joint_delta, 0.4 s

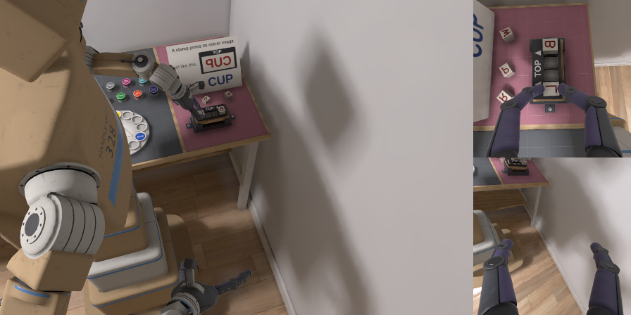R joints -53 48 48 141 -57 0 126, 253 -320 259, 55 53 -64, 82 -51 27, 126, tips 0 -74 146, 0 74 147. L joints -7 26 -13 110 -30 -65 145, 369 292 72, 49 1 -87, 1 -100 0, 18, tips 0 16 144, 0 -19 145. Torso joints 644. Base. Camera 177 -552 1090, 21 51 -83, 95 -30 6

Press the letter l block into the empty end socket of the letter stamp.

R502502499503500497505500 L504514462465560531475485t500465478i500551462 B500500500
